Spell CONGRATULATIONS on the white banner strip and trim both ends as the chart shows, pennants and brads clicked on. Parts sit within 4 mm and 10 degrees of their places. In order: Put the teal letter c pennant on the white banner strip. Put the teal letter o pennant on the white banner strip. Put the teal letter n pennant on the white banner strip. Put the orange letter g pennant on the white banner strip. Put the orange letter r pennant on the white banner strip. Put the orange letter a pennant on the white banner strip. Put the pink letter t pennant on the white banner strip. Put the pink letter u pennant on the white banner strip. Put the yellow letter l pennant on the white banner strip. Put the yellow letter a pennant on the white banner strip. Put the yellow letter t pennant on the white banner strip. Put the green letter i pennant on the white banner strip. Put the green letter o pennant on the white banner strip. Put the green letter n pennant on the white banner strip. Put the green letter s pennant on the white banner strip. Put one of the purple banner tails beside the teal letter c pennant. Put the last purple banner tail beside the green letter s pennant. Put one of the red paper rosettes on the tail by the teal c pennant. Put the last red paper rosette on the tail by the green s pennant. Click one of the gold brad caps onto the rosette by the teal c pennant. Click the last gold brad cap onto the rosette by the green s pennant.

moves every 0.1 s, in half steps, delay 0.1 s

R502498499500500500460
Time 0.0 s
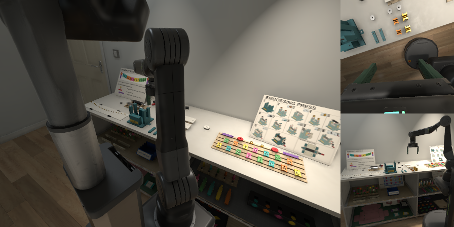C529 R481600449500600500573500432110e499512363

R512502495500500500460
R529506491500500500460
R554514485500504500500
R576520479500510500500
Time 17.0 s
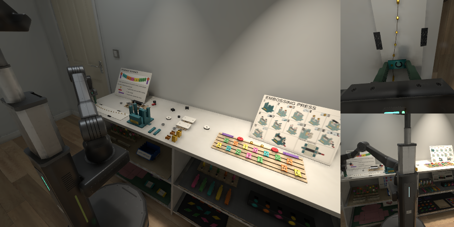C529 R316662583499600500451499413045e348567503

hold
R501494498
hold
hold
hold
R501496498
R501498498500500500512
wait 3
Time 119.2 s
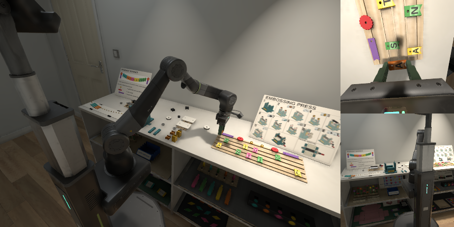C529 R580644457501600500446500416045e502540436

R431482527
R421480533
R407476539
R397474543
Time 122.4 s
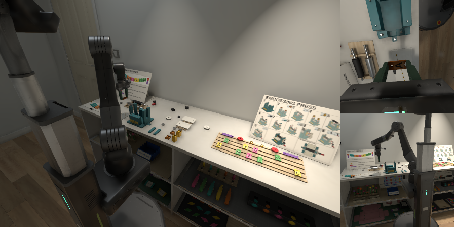C529 R408623532501600499447500415045e418522451

R406542541
R409544540
R409546540
R407546539
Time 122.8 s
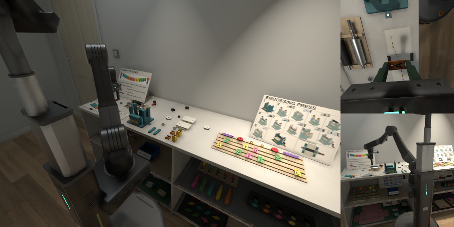C529 R387633541501600499447500415045e406531462

R409546540
R409546540
R409546538
R412546536
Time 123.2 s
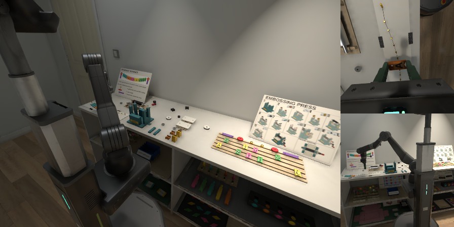C529 R366643550501600499447499415045e394545471

R418542534
R437532527
R458522518
R480510507
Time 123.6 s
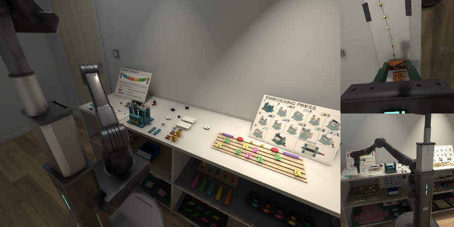C529 R348652558501600499447500415045e383560478

hold
hold
hold
hold
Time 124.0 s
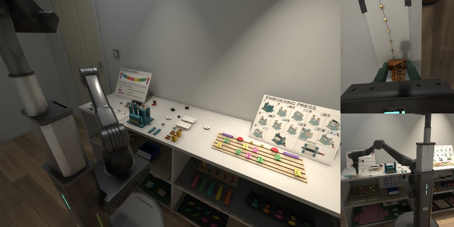C529 R346654559500600499447500415045e381563479

hold
R502498499
R505498497
hold
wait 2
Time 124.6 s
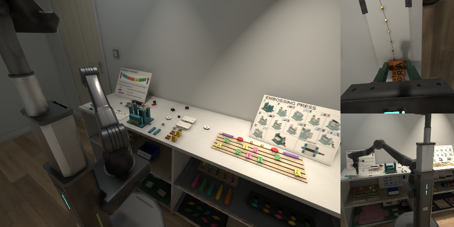C529 R346654559500600499447500415045e381563479

R489502503502500501500
R480508507
R478518506
R484522506
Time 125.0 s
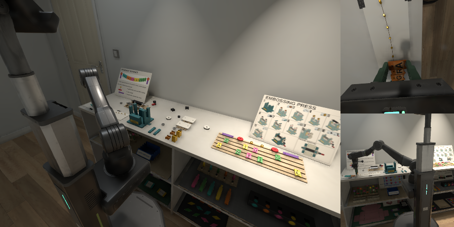C529 R343655560500600500447500415045e380565480

R493520502
R498516499
R501518498
R501524498
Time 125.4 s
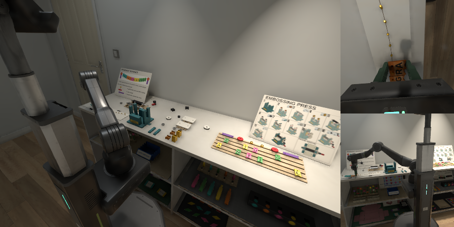C529 R342660561500600500447500415045e378569481

R501524498
R501522498
R501512498
R501500498
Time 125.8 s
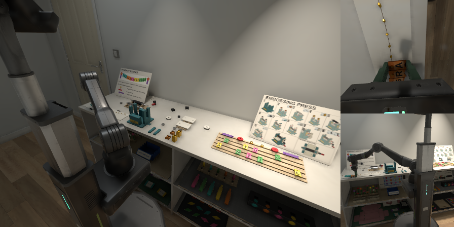C529 R342662561500600500447500415045e378571482

R501496498
R502494499
hold
hold
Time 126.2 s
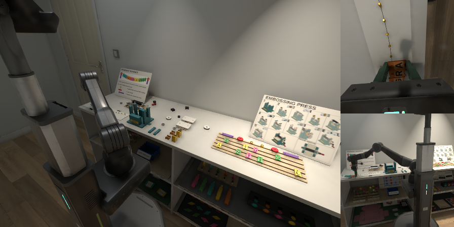C529 R342661561500600500447500415045e378570482

R501498498
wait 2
R501486498
R501478498
R501482498
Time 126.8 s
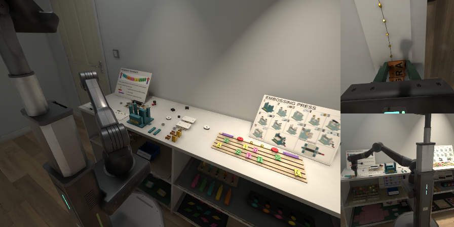C529 R342661561500600500447500415045e378569481

hold
R501504498
R501510498
R502518499
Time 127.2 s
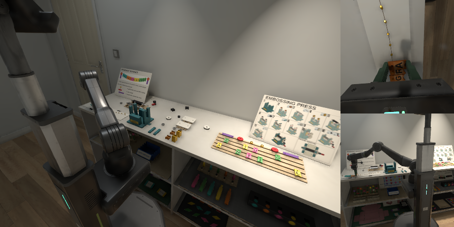C529 R342659561500600500447500415045e378569481

R502522499
R501524498
R501524498
R501514498
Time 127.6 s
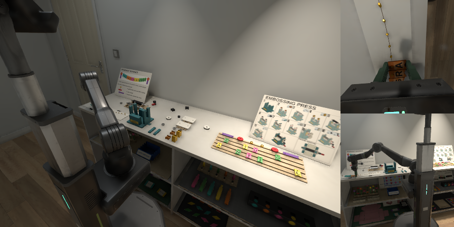C529 R342662561500600500447500415045e378570482

R501502498
R501498498
R501496498
hold
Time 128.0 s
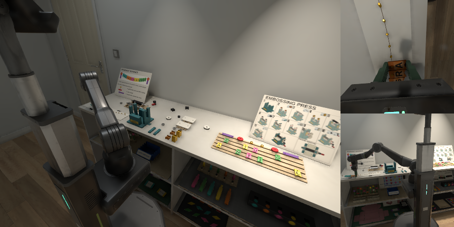C529 R342662561500600500447500415045e378570482

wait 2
R501498498
R501498498500498500512
R501500498
hold
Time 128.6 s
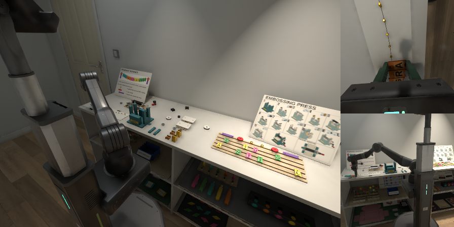C529 R342662561500600500447500415045e378570482

hold
R502496499
R502480499
R505464497
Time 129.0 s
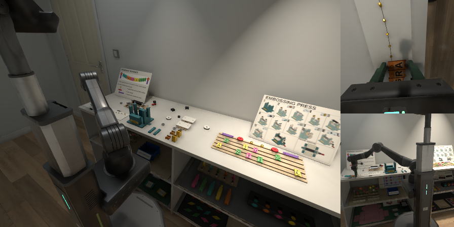C529 R342661561500600500447500415057e378570482

R513456491
R527458484
R548458474
R568458464
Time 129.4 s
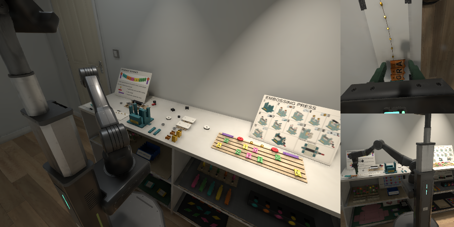C529 R346653559500600500447500415057e381564479

R580456457
R585454453
R590452452
R590454452
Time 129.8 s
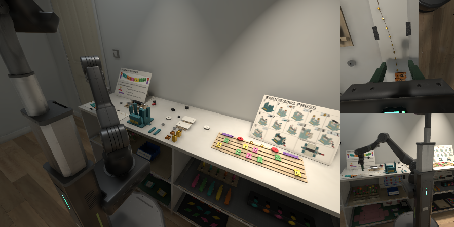C529 R363643549500600500447500415057e391547472

R589454454
R589454454
R590454452
R590454452
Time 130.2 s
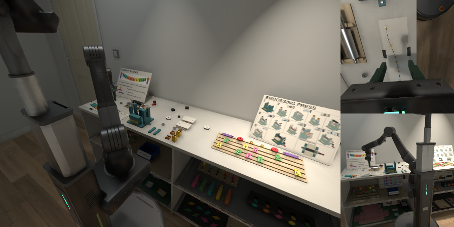C529 R383633539500600500447500415057e404532462

R590456452
R592460452
R592464452
R594468451
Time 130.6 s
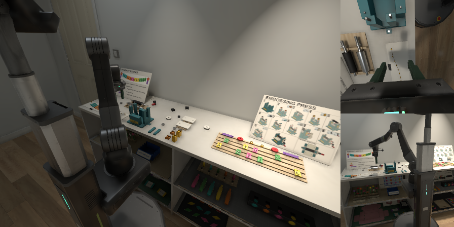C529 R403625529500600500447500415057e415522450

R596474449
R596480449
R596484449
R596488449500498500500
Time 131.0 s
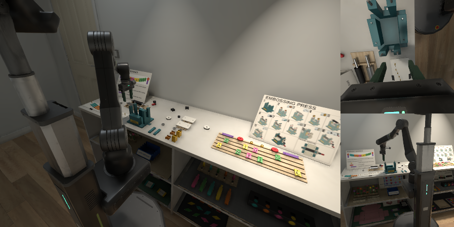C529 R423620518499600500447500415057e425516439

R599494448
R599498448
R598500450
R598502450
